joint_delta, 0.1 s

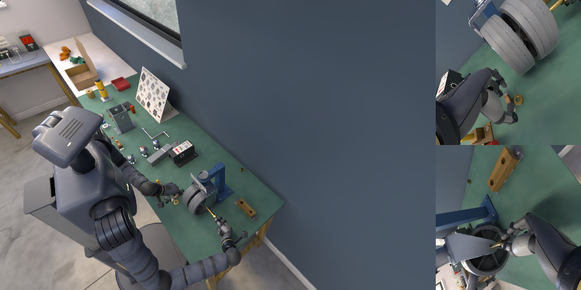R joints 1 24 6 82 84 -84 47, 435 -212 80, -17 99 0, 57 10 -82, 2, tips 15 38 125, 24 55 126, 6 55 125, -10 40 66, -22 39 59. L joints 3 21 -69 123 -25 -94 70, 294 27 48, 0 0 -100, -100 -7 0, 24, tips 16 -20 106, 16 -74 107, 6 -43 74, -10 -40 66, -22 -39 60. Torso joints 797. Base. Camera 235 -603 1178, 32 57 -76, 86 -50 -2

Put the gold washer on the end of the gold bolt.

R489485490525487514516501t500500500i500499499m500500500r500500499l500500500 L500500500500500500500501t500500500i500500500m500500500r500500500l500500500
